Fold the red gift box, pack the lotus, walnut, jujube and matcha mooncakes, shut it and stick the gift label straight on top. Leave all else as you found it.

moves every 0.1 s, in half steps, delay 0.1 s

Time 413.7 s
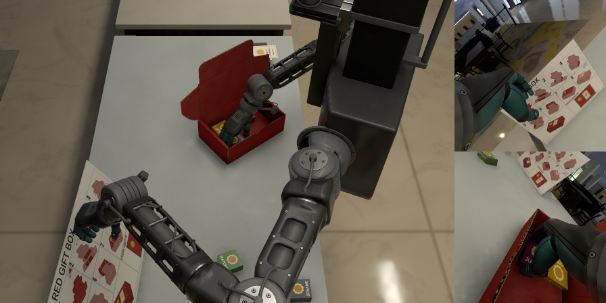C551 R510852545500600500423500436053t515511625i520579625m504579626r487579621e602766594 L429771409507600498596493472035t515478624i521429625m504428625r488427622e513720338

Rt500499500i500501500m500501500r500501500
Rt500497500i500503500m500503500r500503500
Rt500495500i500505500m500505500r500505500
Rt500491500i500511500m500511500r500511500
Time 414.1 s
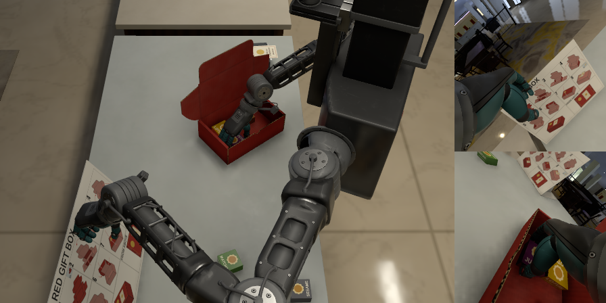C551 R510852545500600500423500436056t515509625i521580625m504580626r487580621e602766594 L429771409507600498596493472035t515478624i521429625m504428625r488427622e513720338

Rt500495500i500509500m500509500
hold
R500498500
R500484500m500502500
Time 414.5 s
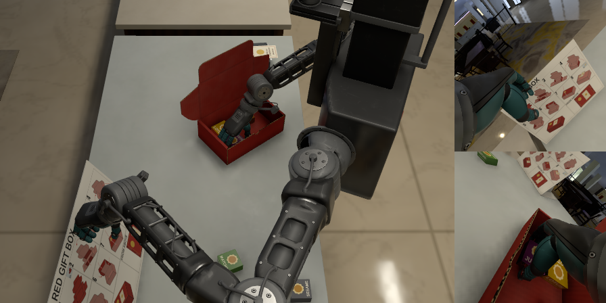C551 R510852545500600500423500436073t515502625i521591625m504590626r487591621e602766594 L429771409507600498596493472035t515478624i521429625m504428625r488427622e513720338

R500466500m500502499
R500450500
R499438499
R499432499
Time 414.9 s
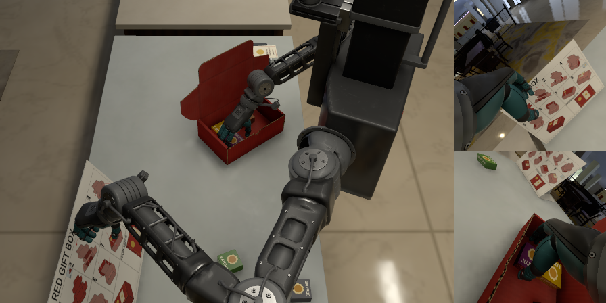C551 R510846545500600500423500436074t515502625i521591625m504591625r487591621e603763596 L429771409507600498596493472035t515478624i521429625m504428625r488427622e513720338

R500432500m500499500
R500438500
R501448496
R500462473500492500500
